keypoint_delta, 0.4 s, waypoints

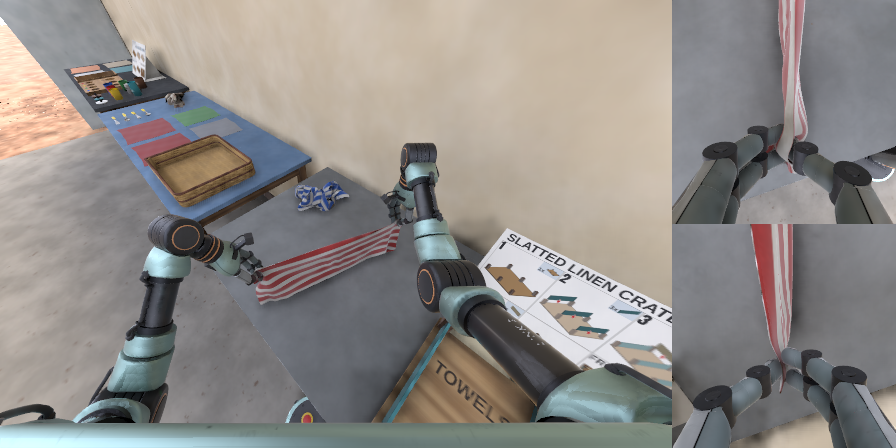R 205 541 505, -1 100 1, -42 -1 91, 0, tips 0 -9 146, 12 6 147, -12 8 149. L -214 540 310, 37 91 18, 42 0 -91, 0, tips 0 5 145, 12 -4 147, -12 -4 146. Base. Head 0 48. Camera 695, 0 74 67, 100 0 0

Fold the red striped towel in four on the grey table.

R499502505502500498502501498t500533479i500476486m500470483 L498503503500499501500499501t500471481i500523487m500524487
